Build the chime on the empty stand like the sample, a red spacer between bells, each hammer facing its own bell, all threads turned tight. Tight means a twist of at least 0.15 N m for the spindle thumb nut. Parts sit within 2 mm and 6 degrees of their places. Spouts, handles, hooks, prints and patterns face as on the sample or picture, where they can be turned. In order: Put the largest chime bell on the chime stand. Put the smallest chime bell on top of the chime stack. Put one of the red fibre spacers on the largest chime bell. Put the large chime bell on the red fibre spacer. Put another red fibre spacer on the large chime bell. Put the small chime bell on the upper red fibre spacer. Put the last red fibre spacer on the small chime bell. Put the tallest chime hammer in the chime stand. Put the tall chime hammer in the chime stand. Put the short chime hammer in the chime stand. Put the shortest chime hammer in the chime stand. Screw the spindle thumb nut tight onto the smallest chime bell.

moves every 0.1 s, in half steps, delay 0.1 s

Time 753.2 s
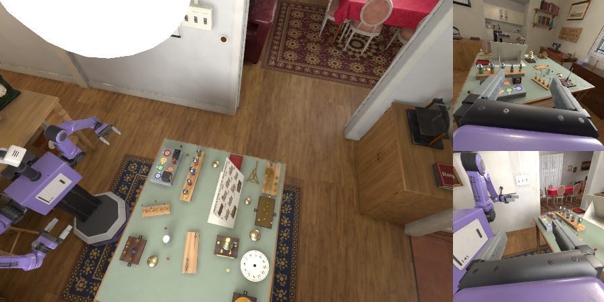C559 R277848334536507593593492464094e174838285 L306859483582507444444502417094e250801451

hold
B500500502
B501500506
B501500513
R502502502 L502502502 B502500521
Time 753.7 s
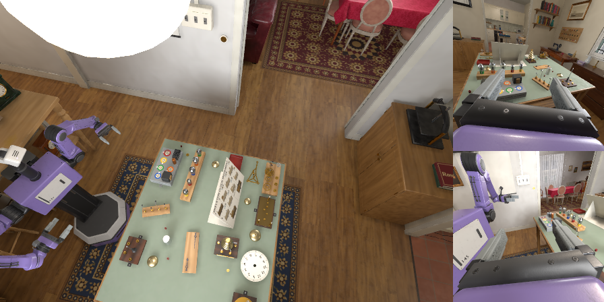C559 R278848335535507593594492466094e176838284 L305859485583507445445502417094e250801452

B503500528
R503500504 L501502504 B504500534
B504500540
B505500546
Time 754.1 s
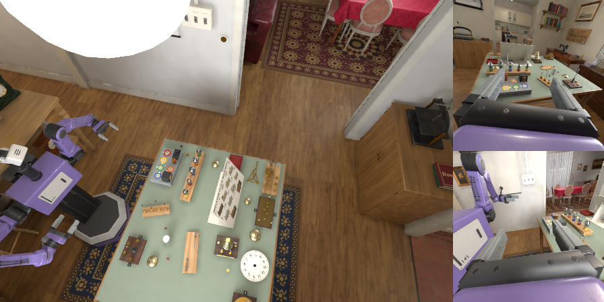C559 R287848343526507596596492475094e189838283 L299859495588507454453502412094e247801457

B505500551
B506500556
L500502502 B506500562
B507500567
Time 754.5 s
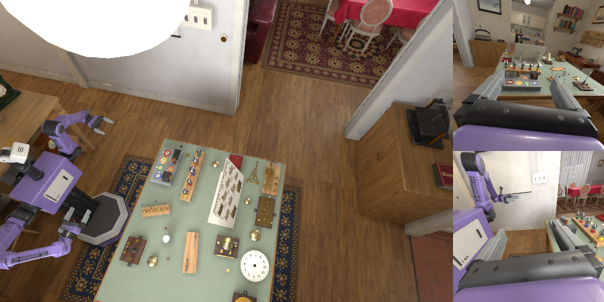C559 R298848359510507599599492491094e213838282 L286859510595507468468502405094e241801464

R504502501 B508500571
R504502501 B508501575
B508501578
L500500500 B509501581
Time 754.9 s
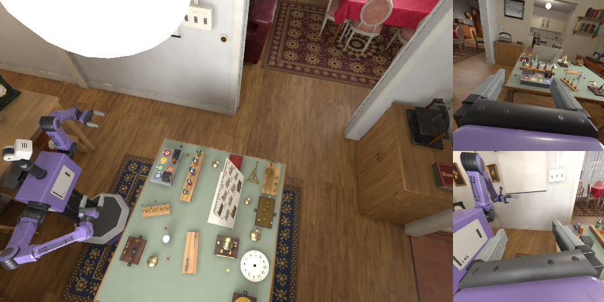C559 R311848381488507599599492513094e243838288 L266859526599507490490502401094e231801472

B509501583
L498500500 B509501585
B509501586
B509501587
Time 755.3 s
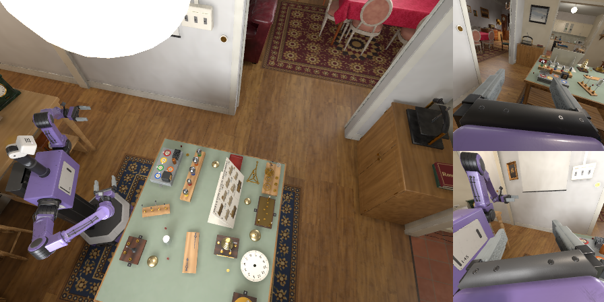C559 R318848410464507593593492536094e275838303 L238859539599507514514502401094e218801477

B509501588
B509501588
B509501586
B509501585
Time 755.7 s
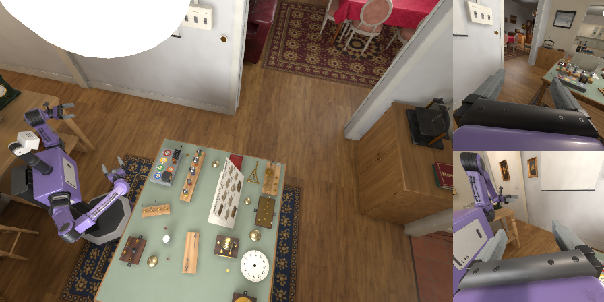C559 R318848440441507581580492559094e304838326 L207859545592507539539502408094e204801480

B509501583
B509501581
B508501578
B507501574
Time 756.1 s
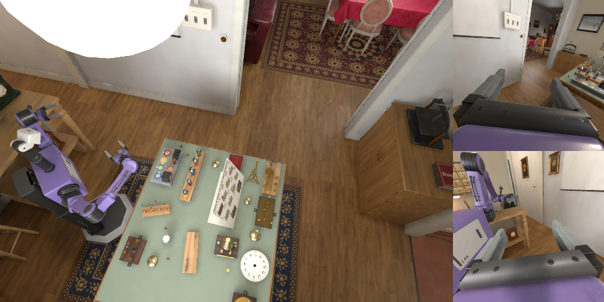C559 R311848467424507564564492577094e324838353 L179859543580507560560502420094e191801479

B507501571
B507501566
B507501562
B506501556
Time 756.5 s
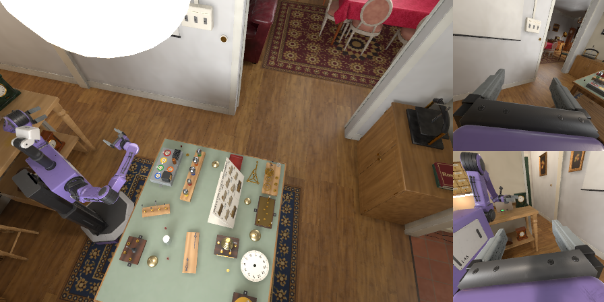C559 R300848488413507548547492588094e336838379 L155859536566507575575502433094e180801476

L502500500 B505501551
R500500498 B504501546
B504501540
L500500500 B504501534
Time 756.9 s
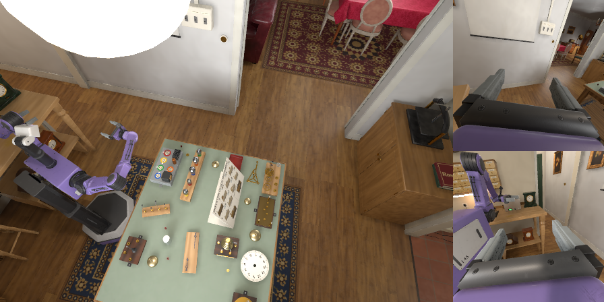C559 R290848501407507535535492593094e341838398 L140859528555507583583502445094e173801472

L502500502 B503501527
B502500521
R502500498 B501500514
L502500500 B500500507
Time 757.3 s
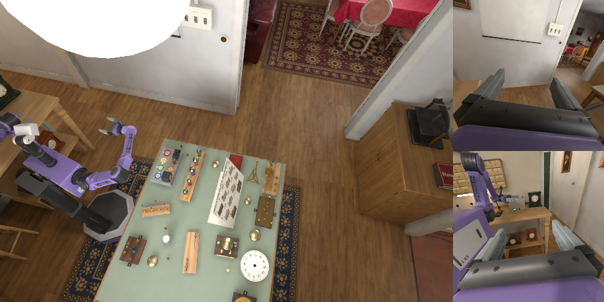C559 R285848507405507529529492595094e342838407 L134859524550507586587502450094e171801470

B502500502
B506500500
R502502502 B512500500
B519500499
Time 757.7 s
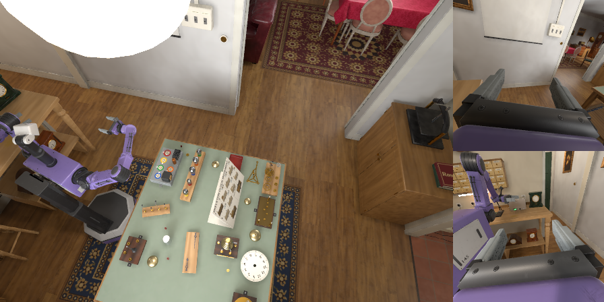C559 R285848508404507529528492596094e344838410 L134859525549507587587502451094e171801472

B526500498
L501502504 B532500497
B537500496
B543500497
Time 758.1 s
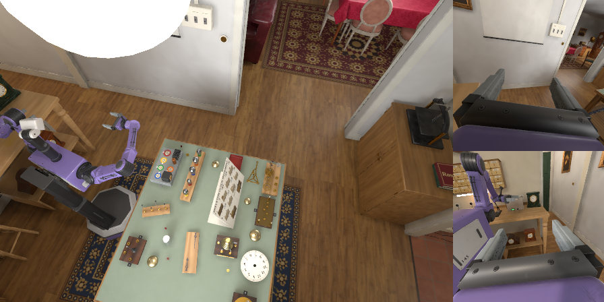C559 R291848521404507529528492596094e349838421 L140859537549507587587502451094e177801484

B548500497
B553500498
B558500498
B562500499
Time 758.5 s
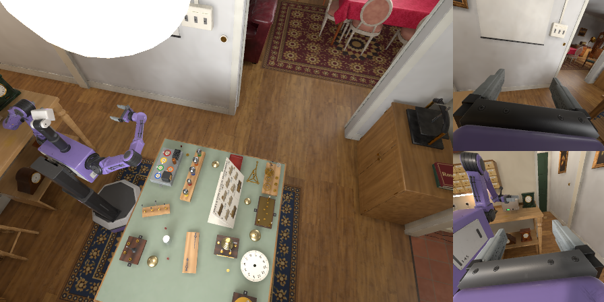C559 R300848540405507529528492596094e358838441 L149859557549507587587502450094e186801504

B565500498
B568500498
B571500498
B573500499
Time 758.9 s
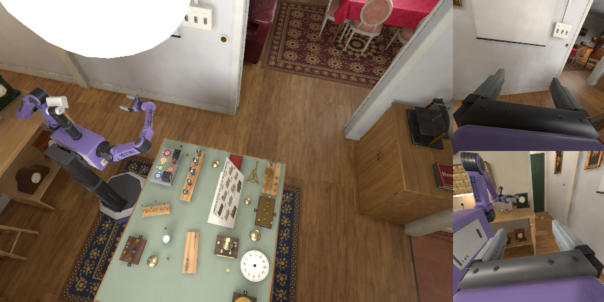C559 R310848563405507529528492596094e367838460 L159859580549507587587502450094e194801523

B574500499
B575500499
B576499499
B576499499
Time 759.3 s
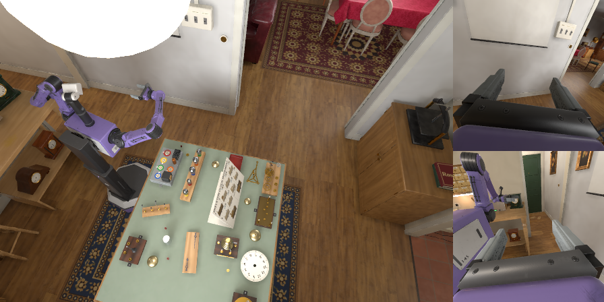C559 R326848595405507529529492595094e383838496 L175859613550507587587502450094e211801559

B575500500
B573500501
B572500500
B569500499
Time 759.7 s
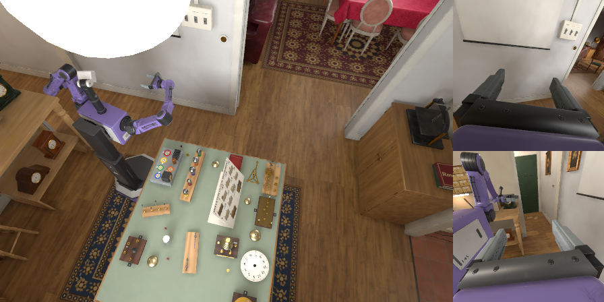C559 R339848624405507529529492595094e396838524 L188859642550507587587502450094e224801587

B566500500
B563500500
B560500500
B555500500
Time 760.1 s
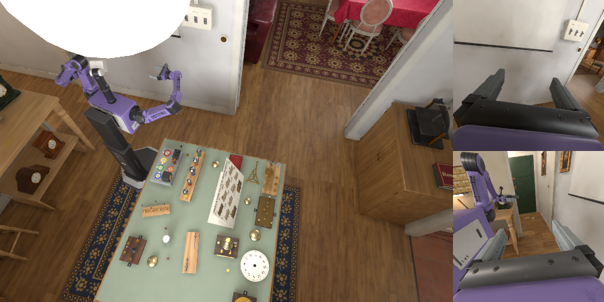C559 R350848649405507529529492595094e407838549 L199859666550507587587502450094e235801612

B550500500
B545500500
B539500500
B533500499
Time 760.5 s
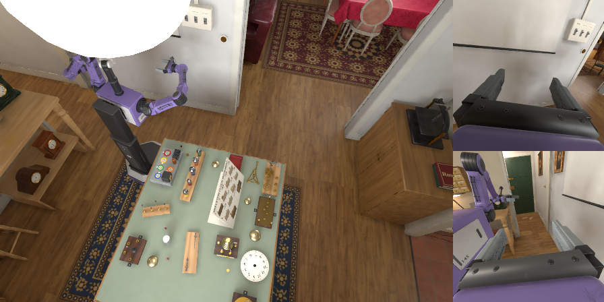C559 R359849666405507529529492595094e416838566 L208859684550507586587502450094e244801630

B528500500
B522500500
B515500500
B508500500
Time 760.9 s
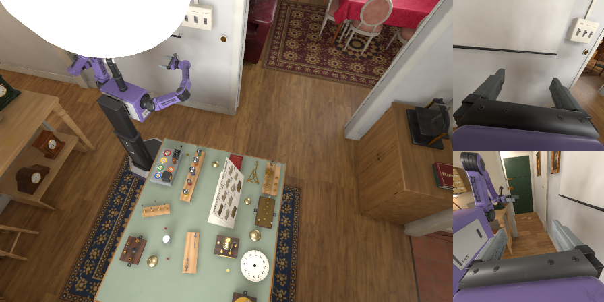C559 R363849675405507529529492595094e420838575 L212859694550507586587502450094e248801639

hold
hold
hold
hold
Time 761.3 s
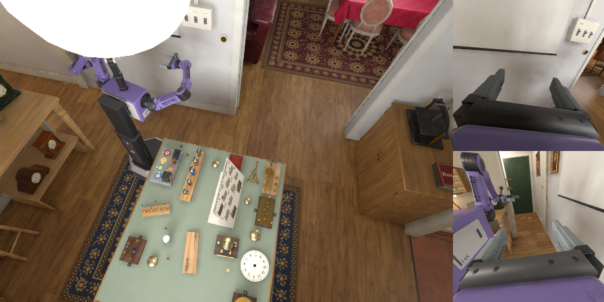C559 R363848675405507530529492595094e420838575 L212859693550507586586502450094e248801639

hold
hold
hold
hold
